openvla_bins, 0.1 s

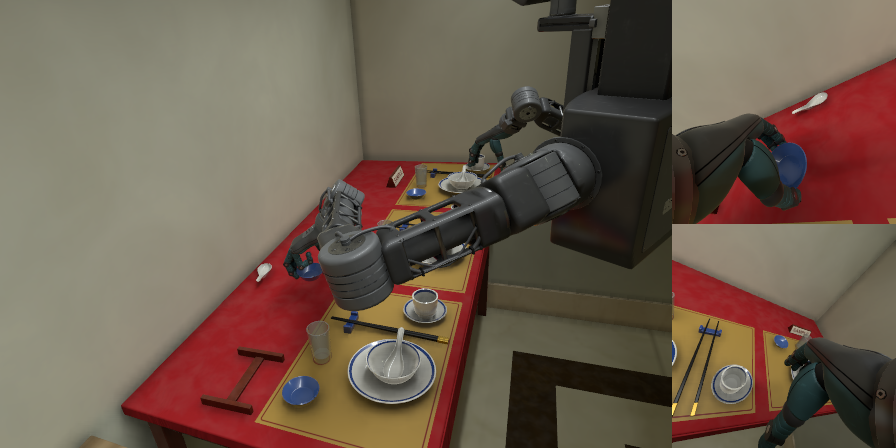R 462 -175 1385, 11 89 44, -60 -29 74, 96, tips 15 -12 123, 21 106 124, 4 106 125, -13 107 122. L -63 119 1143, 11 89 44, 99 -7 -10, 58, tips 15 -11 124, 24 -85 126, 6 -83 125, -10 -43 56. Base. Camera 1435, -11 -89 -44

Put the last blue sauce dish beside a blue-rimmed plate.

128 128 128 128 128 128 255 128 128 128 128 128 128 128 128 128 128 128 128 144 124 137 129 136 132 114 128 128 128 128 128 128 128 128 128 128 128 128 128 128 128
